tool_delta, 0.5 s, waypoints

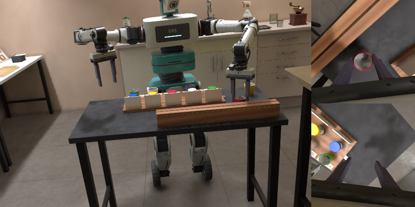R -304 458 1559, 0 100 0, -84 0 -54, 74. L 371 586 1444, 0 100 0, -84 0 54, 57. Base. Camera 642, -4 36 93, 99 10 0

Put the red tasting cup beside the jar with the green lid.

R500500500500500500500 L474527428500500500497 B500500500
